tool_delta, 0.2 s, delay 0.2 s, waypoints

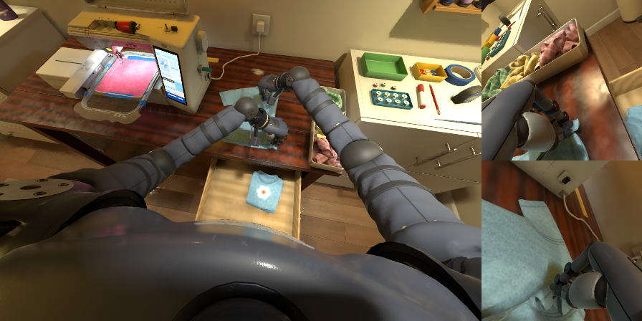R 105 555 565, 4 98 21, -73 -11 68, 0, tips 13 46 124, 22 46 124, 3 52 128, -13 46 122, -27 49 109. L 140 574 342, 10 100 1, -99 10 -3, 0, tips 14 -42 124, 21 -50 126, 6 -52 125, -13 -47 122, -28 -49 109. Base. Camera 803, 0 91 42, 100 0 0

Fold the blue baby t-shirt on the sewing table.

R501502501500500500501t508535480i497482491m502484492r500500500l500500500 L500505499502500500501t507465480i497522489m499511494l500500500 B500500500
